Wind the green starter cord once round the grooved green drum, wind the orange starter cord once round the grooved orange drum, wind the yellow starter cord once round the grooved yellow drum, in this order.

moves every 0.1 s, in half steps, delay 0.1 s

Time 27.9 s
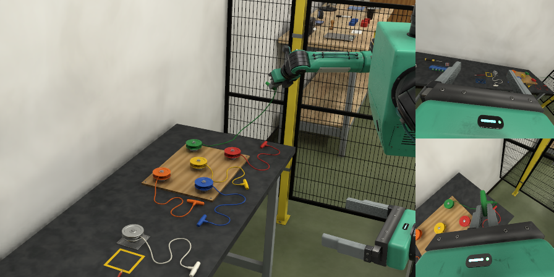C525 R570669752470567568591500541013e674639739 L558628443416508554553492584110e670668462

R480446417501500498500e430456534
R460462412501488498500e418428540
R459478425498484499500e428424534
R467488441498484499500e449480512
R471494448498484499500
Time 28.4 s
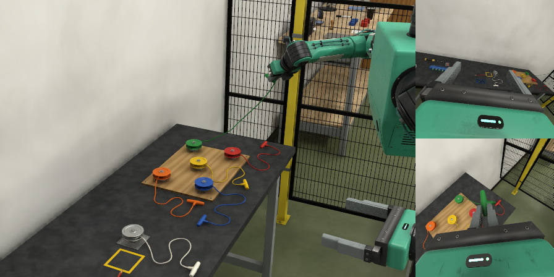C525 R562658731467566567589499545013e656627746 L558628443416508554553492584110e670668462

R465494441497482501500
R454496422499476502500
R443500407500472500500
R439506401500470500500
R440514403500470500500
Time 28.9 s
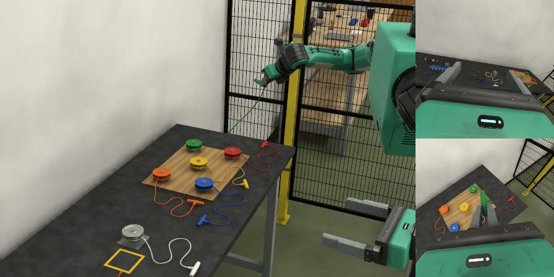C525 R550658711454567558578499563013e638648739 L558628443416508554553492584110e670668462

R443522407499472502500e429564453
R444526409499472502500
R444532409499472502500
R442538413499474502500
R443544417499476502500
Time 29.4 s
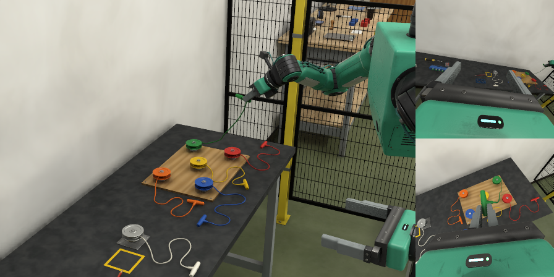C525 R533665685440567544559499581013e620663726 L558628443416508554553492584110e670669462

R444550420500478500500
R442552424500478500500
R440556429497480501500e469534451
R436558438497482503500e475542443
R430558445499486502500e472536444
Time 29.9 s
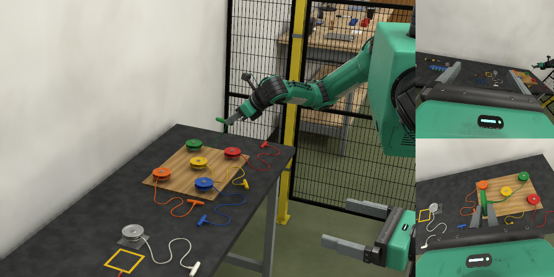C525 R516679664433567532542499591013e609672713 L558628443416508554553492584110e670668462

R423554452501488503500e463522451
R416550462501490503500
R408544474498492504500
R402532489
R398520503499498502500
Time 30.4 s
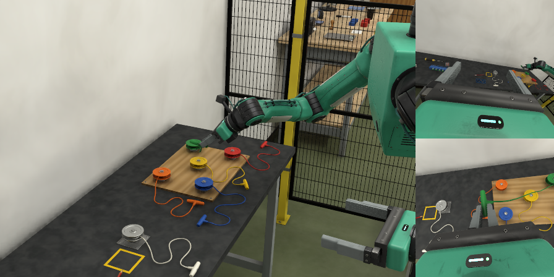C525 R492693653429565526533499594013e597675700 L558628443416508554553492584110e670668462

R395512514500500504500
R395506523501502507500
R398504533501504507500
R399502540502504510500
R401504546501506512500
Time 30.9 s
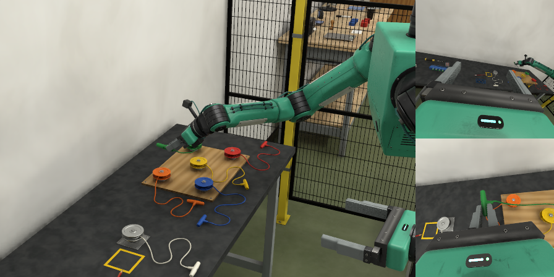C525 R463696657426562528534499594013e581669690 L558628443416508554553492584110e670668462

R402504553501506512500
R406500559503506512500
R411496567504508511500
R423486575502510510500
R441466583501510507500
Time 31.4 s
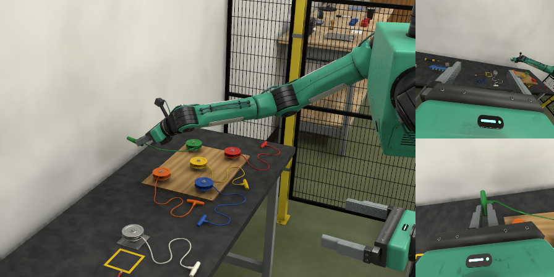C525 R437696671423554534539499592013e567658679 L558628443416508554553492584110e670669462

R464450591501510507500
R485438596500512504500
R504436598499512502500
R518438598500512500500
R526446599500514500500
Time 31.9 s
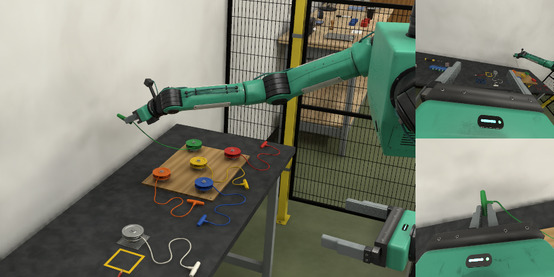C525 R430682695424550542548500588013e565649687 L558628443416508554553492584110e670669462

R530450599500514500500
R535454599500514500500
R539456599500514500500
R539454599500514500500e521490542
R539454599500514500500
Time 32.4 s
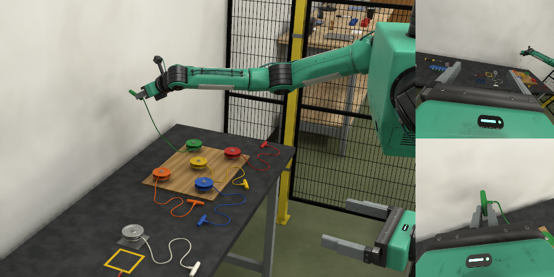C525 R439669721431550551559500581013e571646701 L558628443416508554553492584110e670669462

R539460594500514500500
R539468590500514500500
R533478574500510500500
R520488539
hold
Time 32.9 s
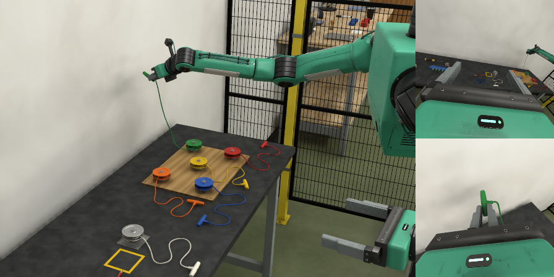C525 R448661744437551558568500574013e576643709 L558628443416508554553492584110e670669462

hold
R501498498
hold
R510496517500504500500
R527492553500508500500
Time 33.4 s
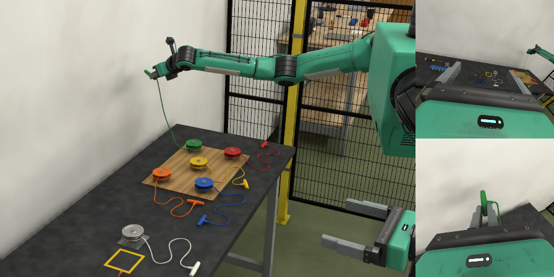C525 R448660744437551559568499573013e576642709 L558628443416508554553492584110e670669462

R539492585501512503500
R547500602501514503500
R549510605500514500500
R549518601500514500500
R551526597502514501500
